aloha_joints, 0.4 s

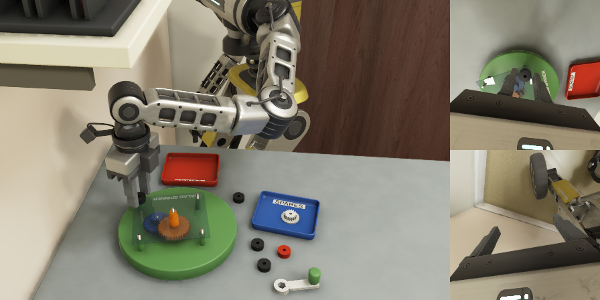R joints -42 9 -1 83 9 -41 0, 42 -271 459, 0 0 -100, 0 100 0, 110. L joints 59 56 -42 78 -112 106 140, 487 425 919, 0 0 -100, -78 -63 0, 33. Torso joints 378. Base. Camera 660 1136 1532, -37 -73 -58, -89 45 0
[1.037, 0.979, -0.740, 1.354, -1.947, 1.856, 2.448, 0.30, -0.729, 0.161, -0.024, 1.442, 0.162, -0.711, 0.004, 1.00, 0.378, 0.000, 0.000, 0.000]

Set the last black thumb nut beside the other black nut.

[1.083, 1.003, -0.824, 1.354, -1.899, 1.823, 1.526, 0.30, -0.729, 0.161, -0.024, 1.442, 0.162, -0.711, 0.004, 1.00, 0.378, 0.000, 0.000, 0.000]
